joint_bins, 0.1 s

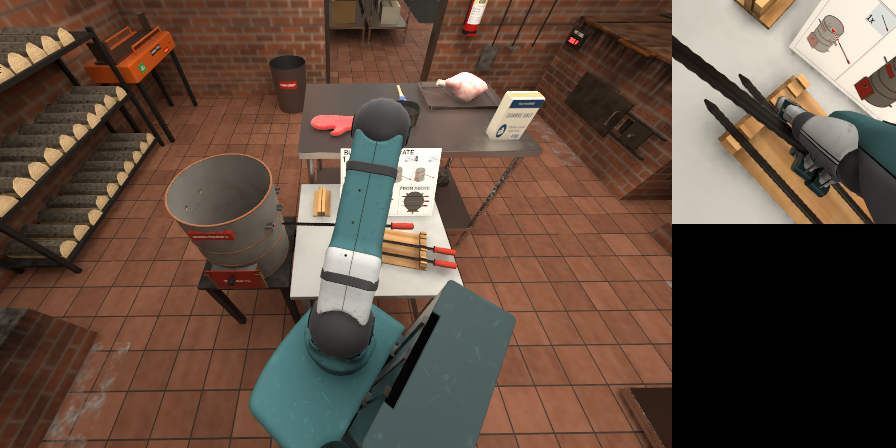R joints 67 44 111 24 -9, 227 -373 843, -31 51 -80, 41 -68 -60, 0, tips 64 96 79, 23 48 61, 5 48 61. Torso joints 686. Base. Head -53 52. Camera -15 113 1630, 37 -48 -79, -79 -61 0

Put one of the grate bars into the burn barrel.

128 128 128 128 128 0 128 128 128 128 128 127 128 127 127 128 128 128 128 128 128
